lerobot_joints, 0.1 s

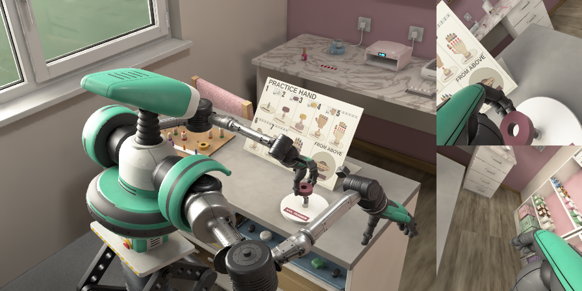R joints 90 115 -73 115 -97 63 -156, 383 -543 170, 1 0 -100, 94 -34 1, 96, tips 15 -12 123, 21 106 124, 4 106 125, -13 107 122, -28 104 102. L joints 95 -10 -90 77 50 -89 89, 486 -194 85, 2 1 -100, -100 -3 -2, 49, tips 15 -7 124, 24 -71 126, 6 -70 125, -11 -43 56, -22 -42 51. Torso joints 237. Base. Camera -523 -998 1037, 54 66 -52, 75 -65 -5
{"right_j1.pos": 90.1, "right_j2.pos": 114.9, "right_j3.pos": -73.1, "right_j4.pos": 115.2, "right_j5.pos": -97.1, "right_j6.pos": 62.9, "right_j7.pos": -156.3, "right_grip.pos": 100, "right_thumb_x.pos": 15.0, "right_thumb_y.pos": -12.0, "right_thumb_z.pos": 123.1, "right_index_x.pos": 21.1, "right_index_y.pos": 105.7, "right_index_z.pos": 124.2, "right_middle_x.pos": 4.0, "right_middle_y.pos": 106.3, "right_middle_z.pos": 125.3, "right_ring_x.pos": -12.5, "right_ring_y.pos": 106.7, "right_ring_z.pos": 121.6, "right_little_x.pos": -28.1, "right_little_y.pos": 104.4, "right_little_z.pos": 102.2, "left_j1.pos": 95.3, "left_j2.pos": -9.9, "left_j3.pos": -90.4, "left_j4.pos": 77.1, "left_j5.pos": 49.7, "left_j6.pos": -89.1, "left_j7.pos": 88.9, "left_grip.pos": 51, "left_thumb_x.pos": 14.7, "left_thumb_y.pos": -7.0, "left_thumb_z.pos": 124.4, "left_index_x.pos": 24.2, "left_index_y.pos": -71.0, "left_index_z.pos": 125.6, "left_middle_x.pos": 6.3, "left_middle_y.pos": -70.0, "left_middle_z.pos": 125.5, "left_ring_x.pos": -10.5, "left_ring_y.pos": -43.3, "left_ring_z.pos": 55.7, "left_little_x.pos": -22.1, "left_little_y.pos": -41.9, "left_little_z.pos": 50.5, "t1.pos": 236.9, "forward.pos": 0.0, "left.pos": 0.0, "turn_left.pos": 0.0}

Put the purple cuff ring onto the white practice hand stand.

{"right_j1.pos": 90.1, "right_j2.pos": 114.9, "right_j3.pos": -73.1, "right_j4.pos": 115.1, "right_j5.pos": -97.1, "right_j6.pos": 62.9, "right_j7.pos": -156.3, "right_grip.pos": 100, "right_thumb_x.pos": 14.9, "right_thumb_y.pos": -12.0, "right_thumb_z.pos": 123.1, "right_index_x.pos": 21.1, "right_index_y.pos": 105.6, "right_index_z.pos": 124.3, "right_middle_x.pos": 3.9, "right_middle_y.pos": 106.3, "right_middle_z.pos": 125.3, "right_ring_x.pos": -12.6, "right_ring_y.pos": 106.7, "right_ring_z.pos": 121.6, "right_little_x.pos": -28.2, "right_little_y.pos": 104.3, "right_little_z.pos": 102.2, "left_j1.pos": 94.9, "left_j2.pos": -11.2, "left_j3.pos": -90.6, "left_j4.pos": 75.4, "left_j5.pos": 49.4, "left_j6.pos": -88.7, "left_j7.pos": 88.9, "left_grip.pos": 35, "left_thumb_x.pos": 16.0, "left_thumb_y.pos": -31.7, "left_thumb_z.pos": 122.0, "left_index_x.pos": 22.5, "left_index_y.pos": -58.9, "left_index_z.pos": 122.7, "left_middle_x.pos": 6.0, "left_middle_y.pos": -59.0, "left_middle_z.pos": 122.1, "left_ring_x.pos": -10.3, "left_ring_y.pos": -42.8, "left_ring_z.pos": 55.9, "left_little_x.pos": -21.6, "left_little_y.pos": -41.8, "left_little_z.pos": 50.5, "t1.pos": 236.9, "forward.pos": 0.0, "left.pos": 0.1, "turn_left.pos": 0.0}
